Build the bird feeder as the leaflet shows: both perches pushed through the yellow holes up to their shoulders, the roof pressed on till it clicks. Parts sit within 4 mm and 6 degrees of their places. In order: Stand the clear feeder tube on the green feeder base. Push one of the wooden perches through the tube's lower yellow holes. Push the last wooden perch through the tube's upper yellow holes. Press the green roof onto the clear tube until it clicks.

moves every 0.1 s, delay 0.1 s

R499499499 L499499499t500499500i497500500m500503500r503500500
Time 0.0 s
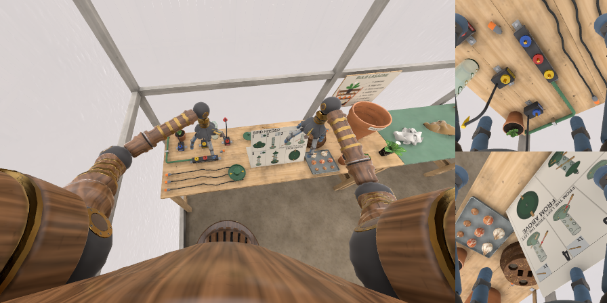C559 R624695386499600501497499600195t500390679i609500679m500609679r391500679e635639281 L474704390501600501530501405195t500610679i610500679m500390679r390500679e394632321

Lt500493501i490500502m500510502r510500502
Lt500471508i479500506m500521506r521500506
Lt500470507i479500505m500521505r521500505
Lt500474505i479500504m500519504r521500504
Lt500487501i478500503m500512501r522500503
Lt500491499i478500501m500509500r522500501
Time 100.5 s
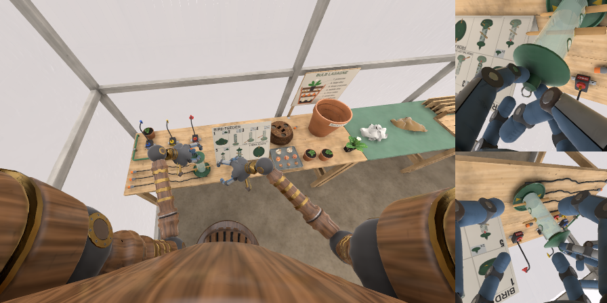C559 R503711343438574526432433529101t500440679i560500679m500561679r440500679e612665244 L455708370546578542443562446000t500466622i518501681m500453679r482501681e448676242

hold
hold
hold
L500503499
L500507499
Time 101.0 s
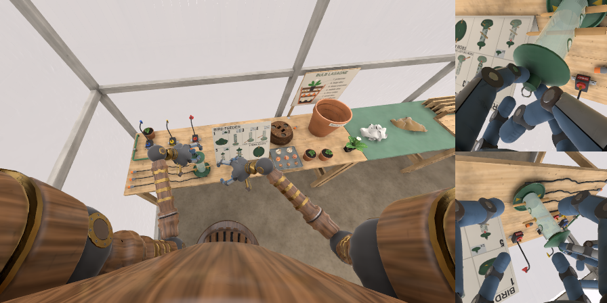C559 R503711343438574526432433529101t500440679i560500679m500561679r440500679e612665244 L455708370546578542443562446000t500466622i518501681m500453679r482501681e448676243

L499508498
L498508498
L498508497
L497511496
L497514496i494503496r504503497
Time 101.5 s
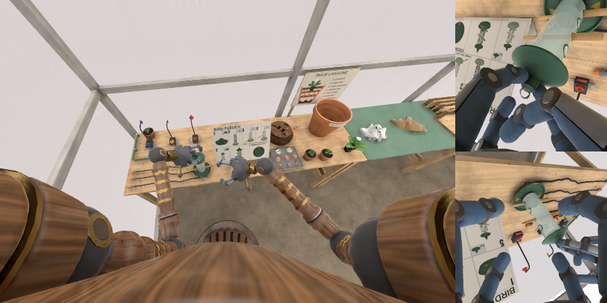C559 R503711343438574526432433529101t500440679i560500679m500561679r440500679e612665245 L455712370546578542443563447000t500466622i518498681m500453679r483498681e449676242

L498516497i492508495r506508496
L498518497i490514494r506514495
L497520497i486514492r510514494
L498519497i483514492r512514494
Li485514494r513514496
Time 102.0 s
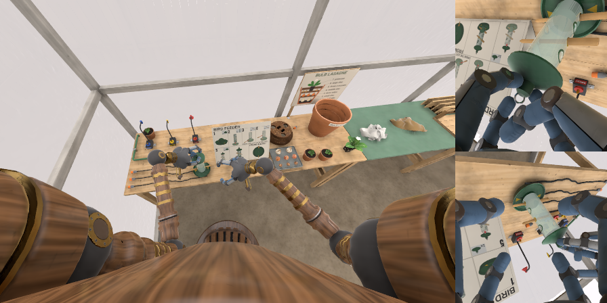C558 R503711344438574526432433529101t500440679i560500679m500561679r440500679e612665246 L453714370548577543444564448000t500466622i519489679m500453679r482489678e449676241

hold
hold
L502510501
L504503502
L505498503
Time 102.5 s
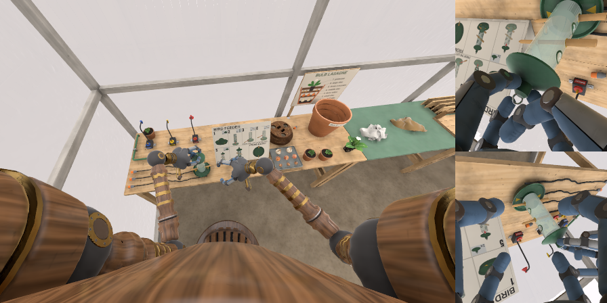C559 R503711344438574526432433529101t500440679i560500679m500561679r440500679e612665246 L453714370548576544444565448000t500466622i520488680m500453679r483488679e449676241

L504495503i494512498r503512499
L502496501i490514496r505514498
Li486514494r507514496
Lr510511495
L500502498i484507492r513507493
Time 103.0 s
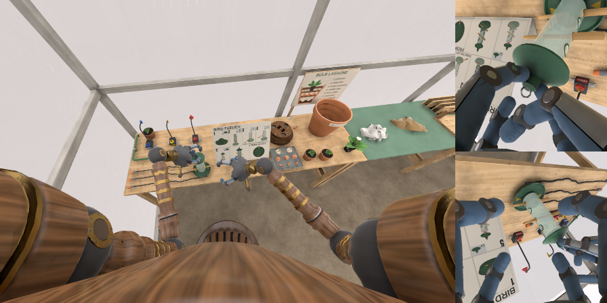C559 R503711343438574526432433529101t500440679i560500679m500561679r440500679e612665244 L455711370547578542443563447000t500466622i519503681m500453679r482503680e449676242

Li481502490r516501491
Li504503499m500488500r494502499
Li509502500r491502500
Li509504500r491504500
Li509505500r491504500
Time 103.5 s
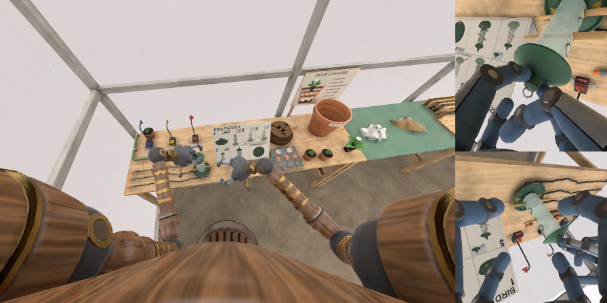C559 R503711343438574526432433529101t500440679i560500679m500561679r440500679e612665245 L455711370547578542443563447001t500466622i519505680m500445679r479505679e449676242

Li509505499r491501499
Li509504499m500499500r490499500
Li511500500r486497502
Li511494501r489495502
Li511492501r492495500
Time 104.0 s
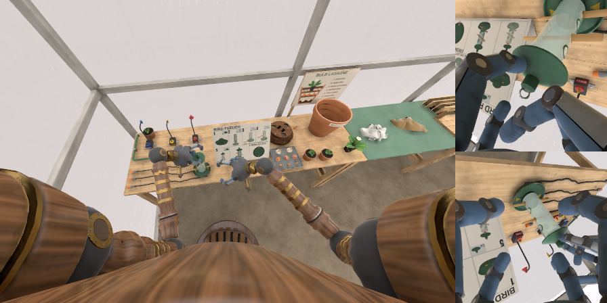C559 R503711343438574526432433529101t500440679i560500679m500561679r440500679e612665244 L455712370546578542443562446006t500466622i533510679m500441679r464507680e449676242

Li508493500r496495499
Li505496499
Li502498499r498498499
hold
hold
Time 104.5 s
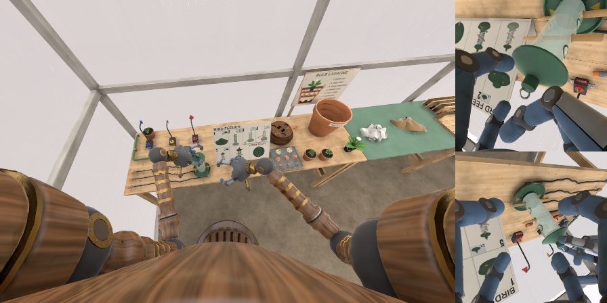C559 R503711343438574526432433529101t500440679i560500679m500561679r440500679e612665244 L455712370546578542443562446006t500466622i544501679m500440679r456500679e449676241

hold
hold
hold
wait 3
L497488497
L493476494
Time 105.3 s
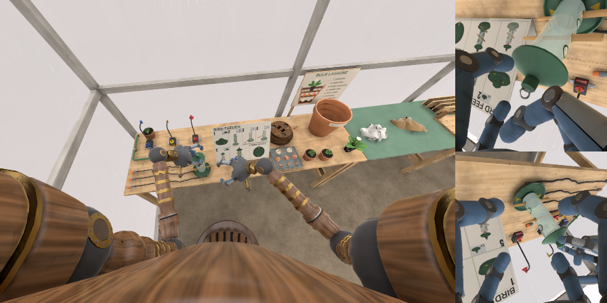C559 R503711343438574526432433529101t500440679i560500679m500561679r440500679e612665244 L455712370546578542443562446006t500466622i544501679m500440679r455500679e449676241

L484469485
L475468476
L466473468
L462479464
L466485468
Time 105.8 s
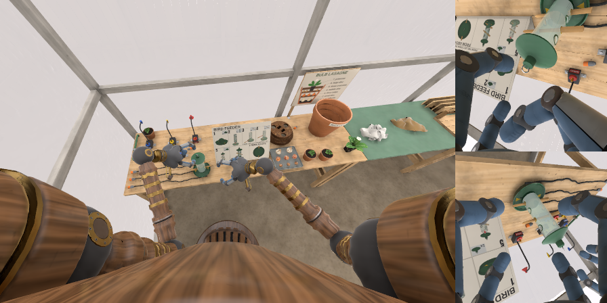C559 R503711343438574526432433529101t500440679i560500679m500561679r440500679e612665244 L444697360546578542443562446006t500466622i544500679m500440679r455500679e449676239

L474489476
L486494487
hold
hold
L500500499
